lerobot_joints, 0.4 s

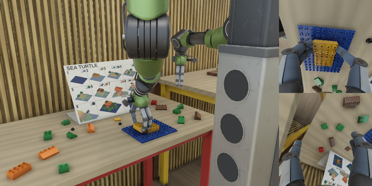R joints -6 12 77 -30 -61 -128, 589 -214 161, 0 0 -100, -80 60 0, 126, tips 0 -75 146, 12 74 147, -12 74 147. L joints -27 -12 82 -35 -43 -121, 388 114 41, -1 -1 -100, 98 20 -1, 57, tips 0 36 145, 12 -38 147, -12 -38 147. Torso joints 811. Base. Camera -451 475 438, 88 -38 -27, -40 -92 -1
{"right_j1.pos": -6.2, "right_j2.pos": 11.6, "right_j3.pos": 76.7, "right_j4.pos": -30.4, "right_j5.pos": -60.6, "right_j6.pos": -128.2, "right_grip.pos": 100, "right_thumb_x.pos": 0.0, "right_thumb_y.pos": -74.9, "right_thumb_z.pos": 145.6, "right_index_x.pos": 11.5, "right_index_y.pos": 73.7, "right_index_z.pos": 146.7, "right_middle_x.pos": -11.5, "right_middle_y.pos": 73.7, "right_middle_z.pos": 146.7, "left_j1.pos": -26.6, "left_j2.pos": -11.9, "left_j3.pos": 81.9, "left_j4.pos": -35.0, "left_j5.pos": -42.8, "left_j6.pos": -121.3, "left_grip.pos": 45, "left_thumb_x.pos": 0.0, "left_thumb_y.pos": 35.9, "left_thumb_z.pos": 144.5, "left_index_x.pos": 11.5, "left_index_y.pos": -37.9, "left_index_z.pos": 146.6, "left_middle_x.pos": -11.5, "left_middle_y.pos": -37.9, "left_middle_z.pos": 146.6, "t1.pos": 811.2, "forward.pos": 0.0, "left.pos": 0.0, "turn_left.pos": 0.0}

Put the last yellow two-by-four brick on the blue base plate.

{"right_j1.pos": -6.2, "right_j2.pos": 11.7, "right_j3.pos": 76.7, "right_j4.pos": -30.4, "right_j5.pos": -60.6, "right_j6.pos": -128.2, "right_grip.pos": 100, "right_thumb_x.pos": 0.0, "right_thumb_y.pos": -74.8, "right_thumb_z.pos": 145.6, "right_index_x.pos": 11.5, "right_index_y.pos": 73.6, "right_index_z.pos": 146.8, "right_middle_x.pos": -11.5, "right_middle_y.pos": 73.6, "right_middle_z.pos": 146.8, "left_j1.pos": -26.6, "left_j2.pos": -11.2, "left_j3.pos": 79.4, "left_j4.pos": -36.1, "left_j5.pos": -41.5, "left_j6.pos": -119.9, "left_grip.pos": 33, "left_thumb_x.pos": 0.0, "left_thumb_y.pos": 0.7, "left_thumb_z.pos": 131.7, "left_index_x.pos": 11.5, "left_index_y.pos": -6.0, "left_index_z.pos": 137.6, "left_middle_x.pos": -11.5, "left_middle_y.pos": -6.0, "left_middle_z.pos": 138.5, "t1.pos": 811.2, "forward.pos": -0.1, "left.pos": -0.1, "turn_left.pos": 0.0}
